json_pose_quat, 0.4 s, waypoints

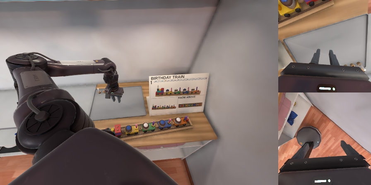R 264 -360 272, 0 0 -100, 0 -100 0, 110. L 348 488 117, 0 -1 -100, -47 88 -1, 30. Base. Head 42 48. Camera 111 54 721, 49 45 -74, 67 -74 0
{"right": {"position": [0.264, -0.360, 0.272], "rotation": [0.001, -1.000, 0.000, 0.002], "gripper": 0.110}, "left": {"position": [0.348, 0.488, 0.117], "rotation": [0.001, -0.241, 0.971, -0.003], "gripper": 0.030}, "base": [0.000, 0.000, 0.000], "head": [0.740, 0.838]}

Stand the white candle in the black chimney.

{"left": {"position": [0.335, 0.636, 0.117], "rotation": [0.000, -0.139, 0.990, -0.001]}}
